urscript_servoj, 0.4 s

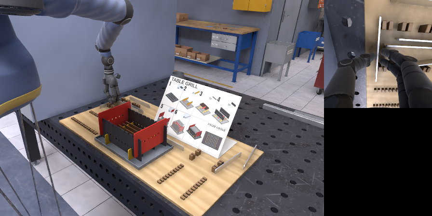R joints 82 -2 -125 55 -60 12 -98, 883 57 47, -1 -5 -100, -34 -94 6, 12, tips 0 -18 177, 15 16 178, -15 16 178. Torso joints 893. Base. Camera -388 -810 725, 83 34 -44, 38 -92 2
servoj([1.4374, -0.0285, -2.1819, 0.9528, -1.0407, 0.2020, -1.7105])
rq_move(235)
set_thumb([0.000, -0.018, 0.177])
set_index([0.015, 0.016, 0.178])
set_middle([-0.015, 0.016, 0.178])
set_torso([0.893])
set_base([0.000, 0.000, 0.0000])

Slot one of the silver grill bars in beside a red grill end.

servoj([1.4362, -0.0288, -2.1819, 0.9533, -1.0385, 0.1995, -1.7100])
rq_move(248)
set_thumb([0.000, -0.014, 0.177])
set_index([0.015, 0.012, 0.178])
set_middle([-0.015, 0.011, 0.178])
set_base([0.000, 0.000, -0.0002])
